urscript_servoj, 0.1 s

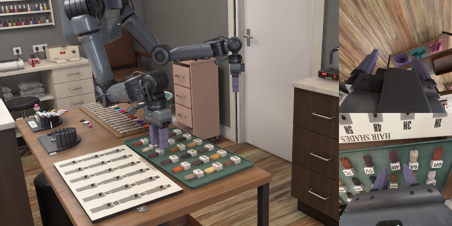R joints 9 -3 51 107 -25 -112 -71, 346 -501 42, 0 0 -100, -70 71 0, 41. L joints 34 -3 -7 67 5 -101 3, 614 183 56, 0 0 -100, 0 -100 0, 94. Torso joints 545. Base. Camera 573 -1651 511, -15 94 -30, 99 14 -7
servoj([0.1558, -0.0610, 0.8827, 1.8659, -0.4435, -1.9538, -1.2361]) # right
rq_move(144) # right
servoj([0.5963, -0.0581, -0.1147, 1.1661, 0.0853, -1.7653, 0.0438]) # left
rq_move(0) # left
set_torso([0.545])
set_base([0.000, 0.000, 0.0000])

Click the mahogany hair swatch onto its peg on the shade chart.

servoj([0.1484, -0.0604, 0.8810, 1.8540, -0.4457, -1.9371, -1.2348]) # right
set_base([0.000, 0.000, -0.0003])
